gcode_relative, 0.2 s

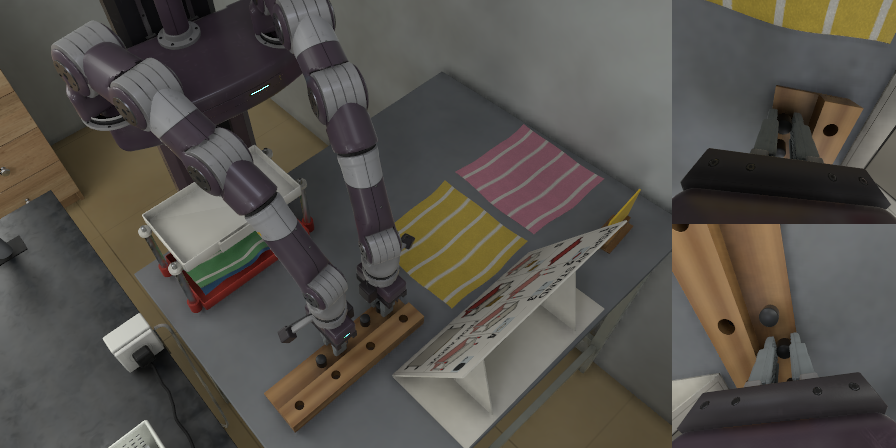R 552 -39 25, 0 1 -100, -99 -12 0, 21. L 535 89 24, 0 0 -100, 99 13 0, 20. Base. Camera 1040 -252 1122, -54 27 -80, 54 84 -8

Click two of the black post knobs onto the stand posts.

T1 G91 G1 X-0.5 Y-0.4 Z9.3 A0.0 B0.0 C0.0 S0.0
T2 G91 G1 X0.2 Y-0.2 Z9.4 A0.0 B0.0 C0.0 S0.0
